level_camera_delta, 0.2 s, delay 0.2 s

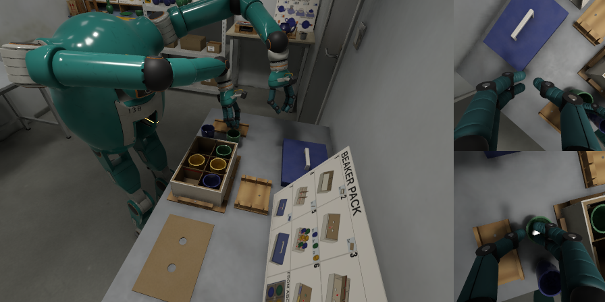R 55 551 782, 30 92 -25, -44 -11 -89, 12, tips 0 -15 145, 12 14 146, -12 14 147. L 227 461 763, 21 95 -23, -90 9 -42, 12, tips 0 15 146, 12 -14 146, -12 -14 147. Base. Camera 645, 2 67 74, 100 -3 0

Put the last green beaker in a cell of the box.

R502525499501500500503t500498500i500502500m500500500 L500500500500500500501t500500500i500500500m500501500
